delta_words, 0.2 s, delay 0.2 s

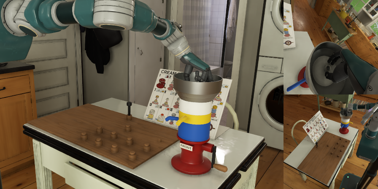R 203 254 986, 1 100 0, 100 -1 -6, 31, tips 15 23 124, 24 69 126, 6 70 125, -10 42 57, -22 41 52. Camera 1329, 0 27 96, 100 -2 0

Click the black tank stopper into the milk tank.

R left 18 up 72 away 27 ccw 2 open 17t500492500i500509500m500509500r500498506l501499505
